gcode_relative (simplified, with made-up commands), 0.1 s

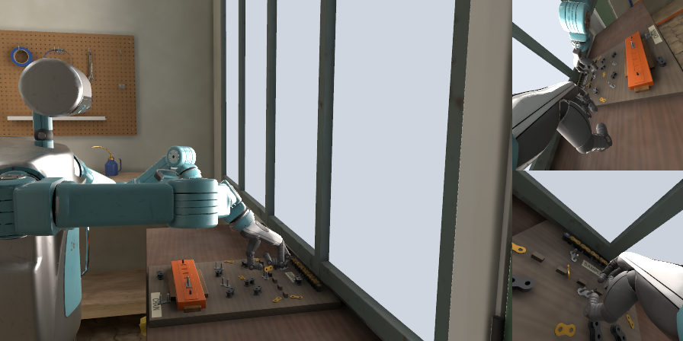R 604 -3 39, 4 -1 -100, 98 -21 4, 14, tips 17 26 106, 17 67 108, 7 44 74. L 466 240 102, 0 0 -100, -57 82 0, 15, tips 17 -25 106, 17 -68 108, 6 -43 74. Base. Camera 310 -1067 445, 24 96 -13, 97 -24 1

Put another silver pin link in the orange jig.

T1 G91 G1 X0.0 Y0.0 Z-5.6 A0.0 B0.0 C0.0 S8.0
T1 M100 (index) 0.1 -0.9 0.0
T2 G91 G1 X0.0 Y0.0 Z0.0 A0.0 B0.0 C0.0 S15.5
